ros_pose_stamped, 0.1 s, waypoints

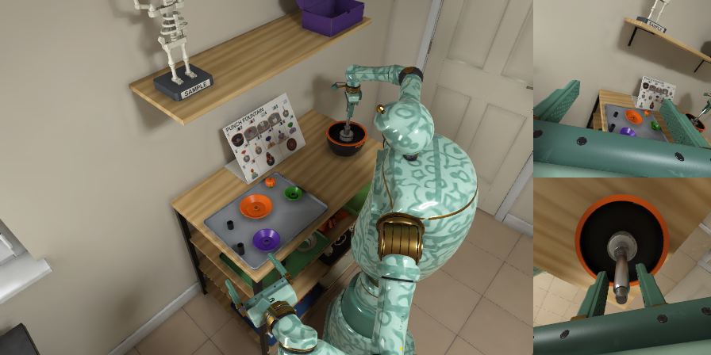R 245 -711 224, 0 0 -100, 28 -96 0, 38. L 382 422 499, 70 -71 -7, -69 -70 16, 110. Base. Camera 182 870 1289, 22 -68 -70, -96 -27 -4
right_pose: {position: {x: 0.2452, y: -0.7112, z: 0.2245}, orientation: {x: -0.990, y: -0.139, z: -0.002, w: 0.000}}
right_gripper: {position: 0.0384}
left_pose: {position: {x: 0.3824, y: 0.4215, z: 0.4985}, orientation: {x: 0.696, y: -0.224, z: 0.605, w: 0.314}}
left_gripper: {position: 0.1100}
base: {forward: 0.0000, left: 0.0000, turn_left: 0.000}

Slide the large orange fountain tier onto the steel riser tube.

right_pose: {position: {x: 0.2454, y: -0.7112, z: 0.2505}, orientation: {x: -0.963, y: -0.270, z: -0.004, w: -0.001}}
left_pose: {position: {x: 0.3822, y: 0.4211, z: 0.4980}, orientation: {x: 0.696, y: -0.225, z: 0.606, w: 0.313}}
base: {forward: -0.0003, left: -0.0003, turn_left: 0.000}
